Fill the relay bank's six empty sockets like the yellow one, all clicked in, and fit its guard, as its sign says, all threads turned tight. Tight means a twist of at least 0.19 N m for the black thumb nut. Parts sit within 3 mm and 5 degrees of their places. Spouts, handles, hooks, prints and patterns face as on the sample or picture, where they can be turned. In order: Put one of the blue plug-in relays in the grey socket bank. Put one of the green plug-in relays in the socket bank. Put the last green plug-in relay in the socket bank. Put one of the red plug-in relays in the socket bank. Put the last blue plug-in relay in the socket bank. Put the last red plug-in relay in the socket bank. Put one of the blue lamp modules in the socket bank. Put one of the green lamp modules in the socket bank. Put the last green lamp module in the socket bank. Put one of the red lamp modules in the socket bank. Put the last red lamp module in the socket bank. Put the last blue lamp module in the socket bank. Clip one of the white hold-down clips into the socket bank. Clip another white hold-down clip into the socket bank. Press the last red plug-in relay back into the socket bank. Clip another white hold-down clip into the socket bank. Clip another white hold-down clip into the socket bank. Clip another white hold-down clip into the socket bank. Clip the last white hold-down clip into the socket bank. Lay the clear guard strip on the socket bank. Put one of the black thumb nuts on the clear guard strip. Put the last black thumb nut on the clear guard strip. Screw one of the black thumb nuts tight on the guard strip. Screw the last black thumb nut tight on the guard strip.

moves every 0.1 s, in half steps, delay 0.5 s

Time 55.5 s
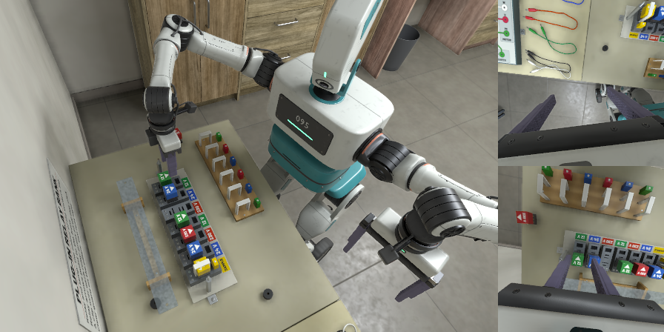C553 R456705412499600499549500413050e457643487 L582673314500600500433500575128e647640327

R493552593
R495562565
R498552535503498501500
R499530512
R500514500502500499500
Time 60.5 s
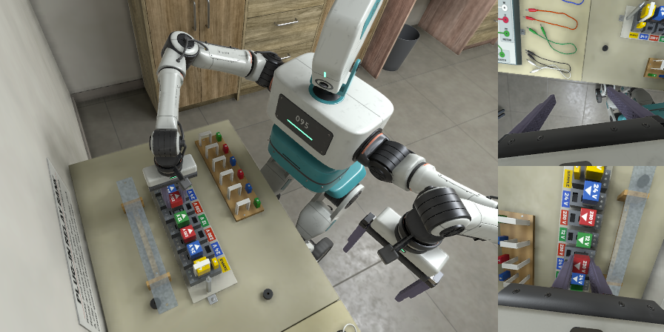C553 R464720378500600500411500455034e463641452 L582673314500600500433500575128e647640327

R500506500
R498512501
R498516501
R500516500
R500516500
R500516500
R500522500
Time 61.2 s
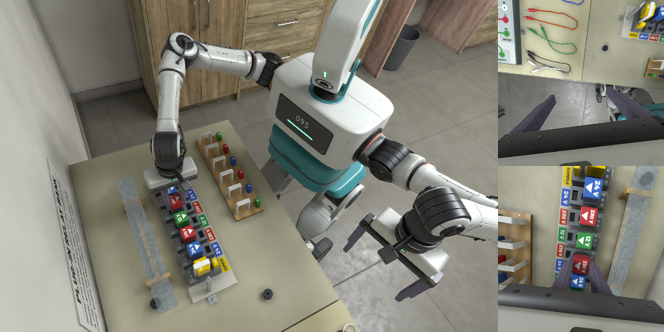C553 R464722378500600500411500455034e463641452 L582673314500600500433500575128e647640327

R500528500
R500536500
R498542501
R498542501
R498536501501500497500
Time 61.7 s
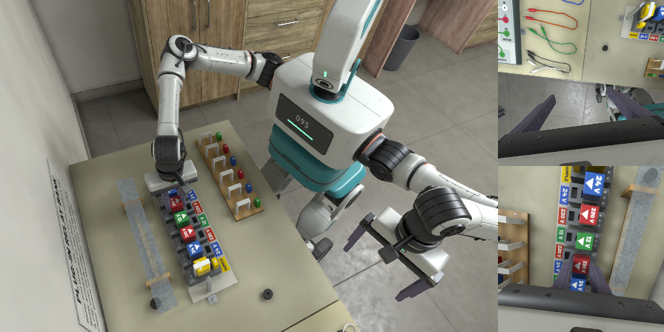C553 R464724378500600500411500455034e462643452 L582673314500600500433500575128e647640327

hold
hold
R498516501
R498500501500500500510
R500496500500500500508
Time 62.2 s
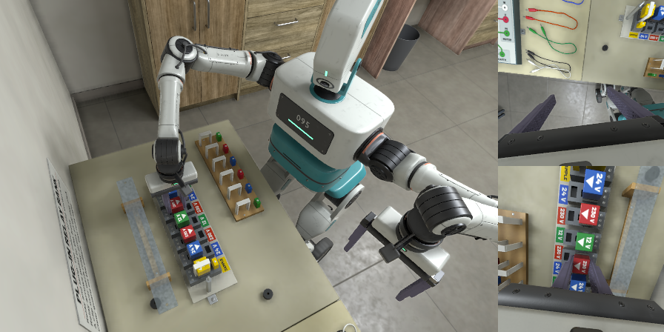C553 R464726378500600500411500455034e462644451 L582673314500600500433500575128e647640327

hold
hold
hold
hold
hold
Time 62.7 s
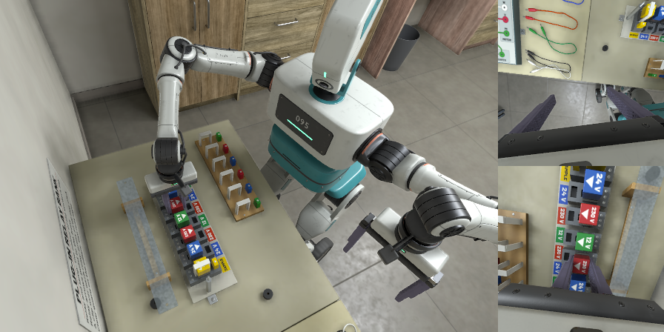C553 R464726378500600500411500455034e462644452 L582673314500600500433500575128e647640327

hold
R501474502
R501444502500502500493
R512418505500506500500
R529408512500516500500e518450513
R561430527500544500500e522442525
R591464541502572499500e521444532
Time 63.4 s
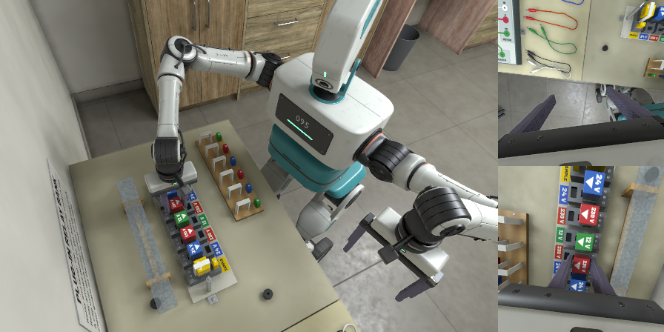C553 R464725378500600500411500455042e462642452 L582673314500600500433500575128e647640327

R605496548502586499500e523450527
R609518548500592500500e526454520
R610532549499592498500e530456511
R609538550501592497500e537454502
R605544548501592497500e546454488
